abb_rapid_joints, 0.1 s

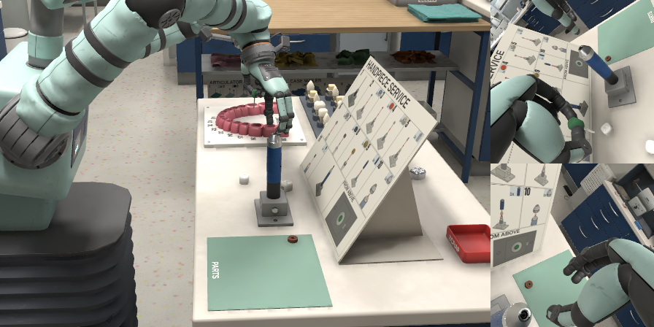R joints 145 42 -117 95 -107 115 -85, 495 -117 206, 0 1 -100, 35 -94 -1, 38, tips 13 14 104, 20 64 105, 5 65 105. L joints 95 63 -54 112 119 -83 41, 472 76 196, -1 0 -100, -56 83 0, 4, tips 15 -27 90, 16 -48 92, 5 -38 54. Torso joints 210. Base. Camera 367 -1280 642, 6 91 -40, 100 -6 0
T_ROB_R: MoveAbsJ [145.1,42.0,-116.7,95.5,-106.6,114.6,-84.5], vmax, fine, tool0;
T_ROB_R: g_MoveTo 38.1;
T_ROB_R: Set_thumb [12.5,13.8,104.1];
T_ROB_R: Set_index [20.1,64.5,105.3];
T_ROB_R: Set_middle [5.0,64.6,104.9];
T_ROB_L: MoveAbsJ [94.7,63.2,-53.9,111.8,119.5,-83.0,41.1], vmax, fine, tool0;
T_ROB_L: g_MoveTo 3.5;
T_ROB_L: Set_thumb [14.9,-26.8,90.1];
T_ROB_L: Set_index [15.7,-48.0,91.5];
T_ROB_L: Set_middle [5.4,-37.8,54.1];
Set_torso [209.6];
Set_base [0.0,0.0,0.0];

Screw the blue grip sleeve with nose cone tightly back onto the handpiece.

T_ROB_R: MoveAbsJ [147.0,54.2,-115.5,108.1,-111.7,101.4,-96.1], vmax, fine, tool0;
T_ROB_R: g_MoveTo 38.3;
T_ROB_R: Set_thumb [12.7,13.9,104.1];
T_ROB_R: Set_index [20.1,64.9,105.3];
T_ROB_R: Set_middle [5.0,64.7,104.8];
T_ROB_L: MoveAbsJ [103.4,55.2,-60.8,107.9,112.0,-84.9,60.3], vmax, fine, tool0;
T_ROB_L: g_MoveTo 0.0;
T_ROB_L: Set_thumb [15.3,-29.9,89.1];
T_ROB_L: Set_index [16.0,-43.7,89.2];
T_ROB_L: Set_middle [5.4,-37.3,54.4];
